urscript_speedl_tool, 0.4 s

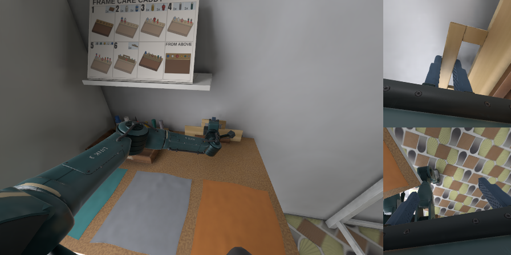R 405 295 17, -1 100 0, 95 1 -31, 110. L 119 351 599, 17 0 98, 0 100 0, 22. Base. Head 18 33. Camera 475, 0 55 84, 100 0 0

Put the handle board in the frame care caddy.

speedl(in_tool([0.000, 0.000, 0.000, 0.00, 0.00, 0.00]), a=5) # right
rq_move(0) # right
speedl(in_tool([0.001, -0.035, 0.000, 0.00, 0.00, 0.00]), a=5) # left
rq_move(255) # left
set_base([0.000, 0.000, 0.000])
set_head([0.00, 0.00])
